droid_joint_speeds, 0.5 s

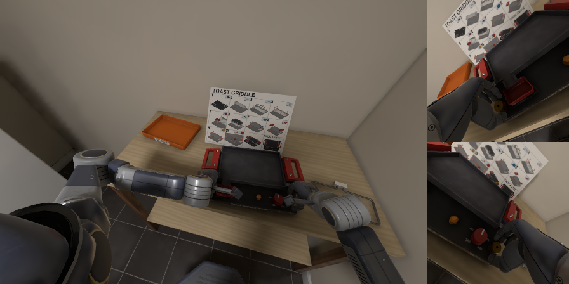R joints 87 35 -98 123 22 -78 25, 417 -223 60, 0 0 -100, 100 6 0, 33, tips 15 23 124, 22 71 125, 4 72 125, -13 71 122, -28 73 110. L joints 38 66 -108 121 24 -89 92, 398 87 61, 0 0 -100, -100 -6 0, 33, tips 15 -23 124, 21 -70 126, 4 -72 126, -13 -70 122, -28 -73 110. Torso joints 624. Base. Camera 112 17 628, 69 15 -71, 21 -98 0

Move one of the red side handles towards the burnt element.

[-0.20, 0.07, 0.27, 0.06, 0.14, -0.18, 0.01, 0.65, 0.000, 0.000, 0.000, 0.000, 0.000, 0.000, 0.000, 0.000, 0.000, 0.000, 0.000, 0.000, 0.000, 0.000, 0.000, -0.02, 0.07, 0.18, 0.07, 0.15, -0.11, -0.07, 0.65, 0.000, 0.000, 0.000, 0.000, 0.000, 0.000, 0.000, 0.000, 0.000, 0.000, 0.000, 0.000, 0.000, 0.000, 0.000, 0.000, 0.000, 0.000, 0.000]
